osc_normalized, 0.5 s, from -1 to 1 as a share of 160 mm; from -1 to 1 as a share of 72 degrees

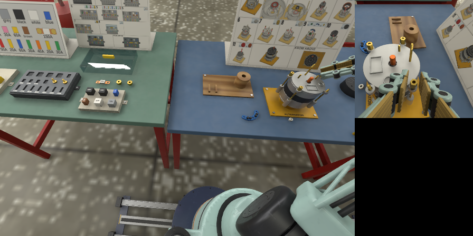R 607 -385 978, 24 68 -69, 95 -33 1, 24. Base. Camera 48 215 1443, 53 3 -85, 7 -100 0

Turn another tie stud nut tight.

[0.008, 0.013, -0.007, -0.335, 0.057, 0.215, 0.73, 0.000, 0.000, 0.000]
